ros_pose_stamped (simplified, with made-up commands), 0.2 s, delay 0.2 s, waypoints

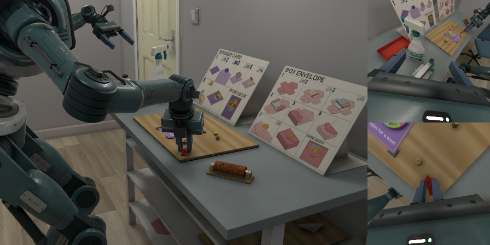R 439 -243 26, 18 32 -93, 87 -49 0, 16. L 366 394 241, 55 -64 -54, -77 -64 -3, 110. Base. Camera 126 -1200 456, 29 90 -33, 95 -30 1
right_pose: {position: {x: 0.4390, y: -0.2426, z: 0.0258}, orientation: {x: -0.849, y: -0.494, z: -0.161, w: 0.094}}
right_gripper: {position: 0.0161}
left_pose: {position: {x: 0.3664, y: 0.3945, z: 0.2415}, orientation: {x: 0.789, y: -0.381, z: 0.441, w: 0.193}}
left_gripper: {position: 0.1100}
base: {forward: 0.0000, left: 0.0000, turn_left: 0.000}

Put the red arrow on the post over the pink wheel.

right_pose: {position: {x: 0.4389, y: -0.2425, z: 0.0348}, orientation: {x: -0.849, y: -0.494, z: -0.159, w: 0.095}}
right_gripper: {position: 0.0153}
left_pose: {position: {x: 0.3668, y: 0.3943, z: 0.2415}, orientation: {x: 0.789, y: -0.381, z: 0.441, w: 0.193}}
base: {forward: 0.0002, left: 0.0002, turn_left: 0.000}
